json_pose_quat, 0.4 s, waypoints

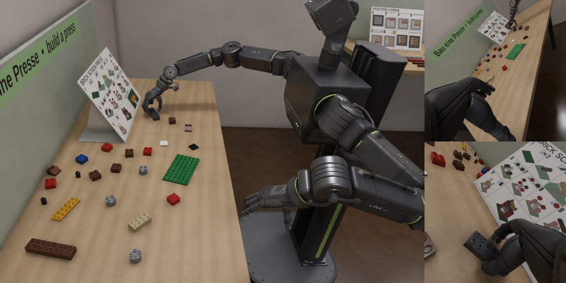R 655 -377 31, 0 -1 -100, 91 41 0, 44, tips 13 11 104, 20 68 105, 5 68 105, -9 34 55, -18 32 50. L 312 440 203, 0 0 -100, -82 57 0, 81, tips 13 10 103, 18 -89 104, 3 -90 105, -11 -90 102, -24 -88 86. Base. Camera 520 915 737, -10 -82 -56, -99 7 8
{"right": {"position": [0.655, -0.377, 0.031], "rotation": [0.002, 0.541, 0.841, -0.003], "gripper": 0.044, "thumb": [0.013, 0.011, 0.104], "index": [0.020, 0.068, 0.105], "middle": [0.005, 0.068, 0.105], "ring": [-0.009, 0.034, 0.055], "little": [-0.018, 0.032, 0.050]}, "left": {"position": [0.312, 0.440, 0.203], "rotation": [0.001, 0.463, -0.886, 0.000], "gripper": 0.081, "thumb": [0.013, 0.010, 0.103], "index": [0.018, -0.089, 0.104], "middle": [0.003, -0.090, 0.105], "ring": [-0.011, -0.090, 0.102], "little": [-0.024, -0.088, 0.086]}, "base": [0.000, 0.000, 0.000]}

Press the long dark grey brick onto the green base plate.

{"right": {"position": [0.655, -0.376, 0.020], "rotation": [0.003, 0.542, 0.840, -0.003]}, "left": {"position": [0.311, 0.440, 0.203]}}
